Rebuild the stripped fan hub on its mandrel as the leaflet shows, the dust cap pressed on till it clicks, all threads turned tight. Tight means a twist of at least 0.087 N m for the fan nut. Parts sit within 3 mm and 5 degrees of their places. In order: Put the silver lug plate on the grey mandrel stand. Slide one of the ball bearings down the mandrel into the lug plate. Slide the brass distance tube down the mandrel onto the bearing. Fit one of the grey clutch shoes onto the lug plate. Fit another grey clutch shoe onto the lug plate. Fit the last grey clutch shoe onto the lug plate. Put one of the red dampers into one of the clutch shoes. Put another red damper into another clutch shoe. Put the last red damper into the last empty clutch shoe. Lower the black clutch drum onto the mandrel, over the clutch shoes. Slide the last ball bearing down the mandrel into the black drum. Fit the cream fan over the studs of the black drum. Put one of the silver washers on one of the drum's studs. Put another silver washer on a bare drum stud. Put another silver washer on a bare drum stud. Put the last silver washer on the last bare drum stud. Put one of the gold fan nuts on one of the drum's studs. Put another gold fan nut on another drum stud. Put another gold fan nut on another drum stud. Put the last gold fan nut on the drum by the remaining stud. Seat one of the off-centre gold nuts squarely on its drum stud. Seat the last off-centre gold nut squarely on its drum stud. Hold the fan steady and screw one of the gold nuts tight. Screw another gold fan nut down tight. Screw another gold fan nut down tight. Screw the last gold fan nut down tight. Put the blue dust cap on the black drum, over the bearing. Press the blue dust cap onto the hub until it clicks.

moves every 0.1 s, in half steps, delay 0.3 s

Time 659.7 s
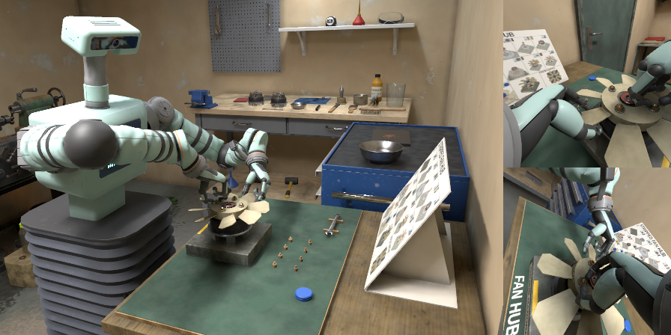C520 R473617505500600500593500538005t514527591i515552592m506536556e426552429 L496620517454576455430500572019t512482604i513438606m505464563e474617616

hold
Lt500498500
hold
hold
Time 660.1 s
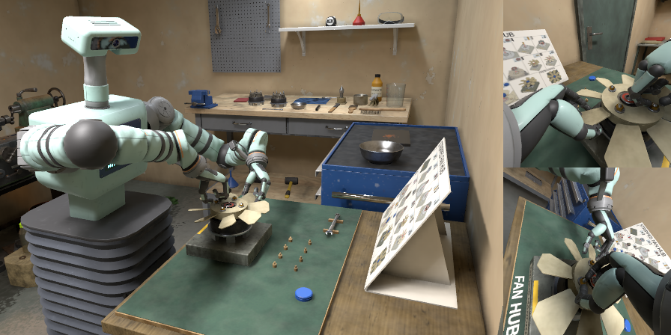C520 R473617506500600500593500538005t514527591i515552592m506537561e426552429 L496620517454576455430500572019t512482604i513439606m505464563e474617616

R499500502t500505500i500495500 Li500504499
R500502504
Ri500495500
Rt500498500i500499500
R496500502500506500500t501502498i501496498 Lt501498500
R497500501500512500500m500500499
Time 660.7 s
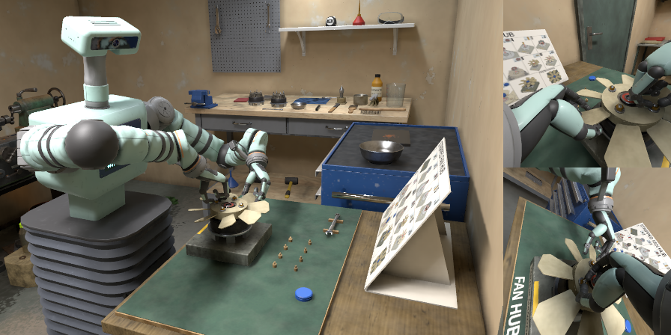C520 R474617506500600500593500538001t514530591i515549592m506537562e427552430 L496620517454576455430500572019t512483605i512439605m505464563e474617616

R497500501500516500500t501504498i501495498m500500498
R497498501500522500500
R497498501500524500500m500500498
R496500502500522500500t501505498i501495497 Li501503500
